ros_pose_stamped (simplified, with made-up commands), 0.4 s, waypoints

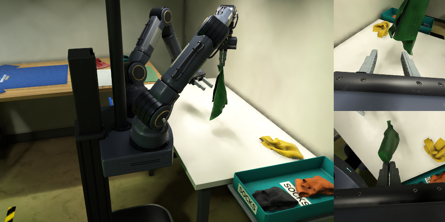R 465 82 1170, 0 0 -100, 91 -42 0, 2. L 469 238 994, 40 -85 -34, -91 -42 0, 49. Base. Camera -147 -1109 1568, 25 86 -44, 96 -28 1
right_pose: {position: {x: 0.4655, y: 0.0820, z: 1.1699}, orientation: {x: 0.843, y: 0.538, z: 0.000, w: 0.002}}
right_gripper: {position: 0.0022}
left_pose: {position: {x: 0.4689, y: 0.2375, z: 0.9940}, orientation: {x: 0.690, y: -0.438, z: 0.485, w: 0.311}}
left_gripper: {position: 0.0493}
base: {forward: 0.0000, left: 0.0000, turn_left: 0.000}

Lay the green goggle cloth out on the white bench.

right_pose: {position: {x: 0.4659, y: 0.0821, z: 1.1702}, orientation: {x: 0.843, y: 0.538, z: 0.000, w: 0.002}}
right_gripper: {position: 0.0041}
left_pose: {position: {x: 0.5006, y: 0.1525, z: 0.9848}, orientation: {x: 0.658, y: -0.443, z: 0.505, w: 0.341}}
left_gripper: {position: 0.0463}
base: {forward: 0.0000, left: -0.0002, turn_left: 0.000}
